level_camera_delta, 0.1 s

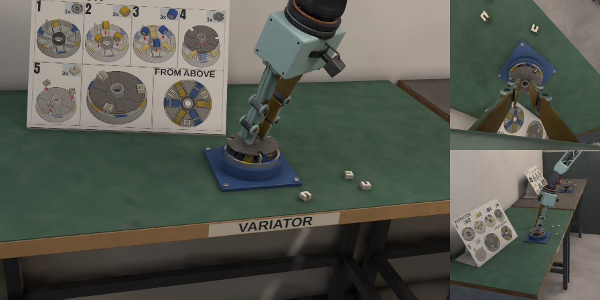R 91 441 920, -25 94 25, -70 0 -71, 25. Camera 529, 4 47 88, 100 -7 0

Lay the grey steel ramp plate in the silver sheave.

R500506500501500500487
